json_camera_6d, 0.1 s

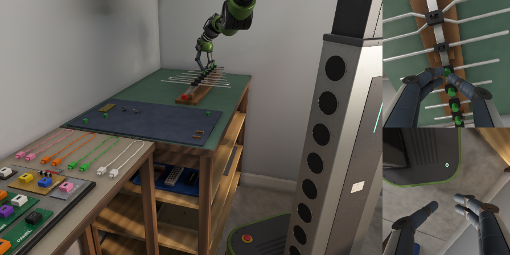R 599 194 1256, -5 85 52, -37 -50 78, 30, tips 0 -24 146, 12 23 147, -12 23 147. L 68 -313 1527, 0 91 42, -82 -24 52, 7, tips 0 12 145, 12 -11 147, -12 -12 147. Base. Camera 1260, 0 -91 -42
{"right": {"position": [0.599, 0.194, 1.256], "rotation": [-0.929, 0.154, -0.336, -0.367, -0.501, 0.784], "gripper": 0.030, "thumb": [0.000, -0.024, 0.146], "index": [0.012, 0.023, 0.147], "middle": [-0.012, 0.023, 0.147]}, "left": {"position": [0.068, -0.313, 1.527], "rotation": [-0.576, 0.346, -0.741, -0.817, -0.243, 0.522], "gripper": 0.007, "thumb": [0.000, 0.012, 0.145], "index": [0.012, -0.011, 0.147], "middle": [-0.012, -0.012, 0.147]}, "base": [0.000, 0.000, 0.000]}

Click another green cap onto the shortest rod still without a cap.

{"right": {"position": [0.599, 0.194, 1.256], "rotation": [-0.929, 0.154, -0.336, -0.367, -0.500, 0.785], "gripper": 0.030, "thumb": [0.000, -0.024, 0.146], "index": [0.012, 0.023, 0.147], "middle": [-0.012, 0.023, 0.147]}, "left": {"position": [0.069, -0.314, 1.526], "rotation": [-0.576, 0.345, -0.741, -0.817, -0.244, 0.522], "gripper": 0.001, "thumb": [0.000, 0.007, 0.145], "index": [0.012, -0.006, 0.147], "middle": [-0.012, -0.007, 0.147]}, "base": [0.000, 0.000, 0.000]}
